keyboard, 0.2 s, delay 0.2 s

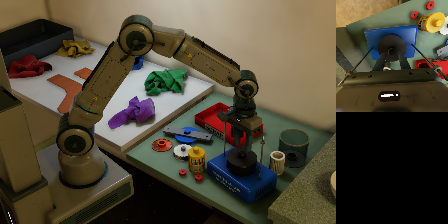R 200 853 1122, 1 100 0, -61 1 80, 39. Base. Camera 1792, -3 54 84, 100 5 0

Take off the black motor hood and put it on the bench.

> d1 f10
